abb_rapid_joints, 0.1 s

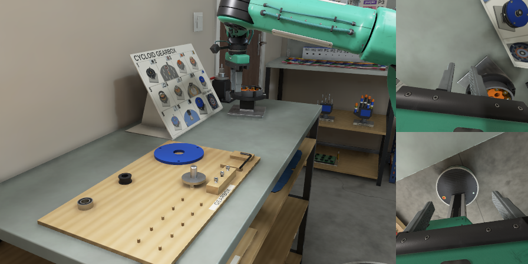R joints 142 42 -100 125 -44 89 -100, 346 -139 377, 0 1 -100, 0 -100 -1, 110. L joints 103 20 -108 84 -76 78 -64, 647 65 132, 0 0 -100, 83 -57 0, 28. Torso joints 619. Base. Camera -23 1126 403, 59 -74 -33, -78 -62 0
T_ROB_R: MoveAbsJ [142.1,42.0,-99.7,125.3,-43.9,89.4,-100.0], vmax, fine, tool0;
T_ROB_R: g_MoveTo 110.0;
T_ROB_L: MoveAbsJ [103.3,20.4,-107.8,83.6,-76.1,78.3,-64.4], vmax, fine, tool0;
T_ROB_L: g_MoveTo 28.1;
Set_torso [618.8];
Set_base [0.0,0.0,0.0];

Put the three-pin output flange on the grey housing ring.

T_ROB_R: MoveAbsJ [142.2,41.9,-99.7,125.3,-43.9,89.4,-100.0], vmax, fine, tool0;
T_ROB_L: MoveAbsJ [104.2,27.8,-108.6,90.9,-77.5,78.2,-64.2], vmax, fine, tool0;
Set_base [-0.1,-0.1,0.0];
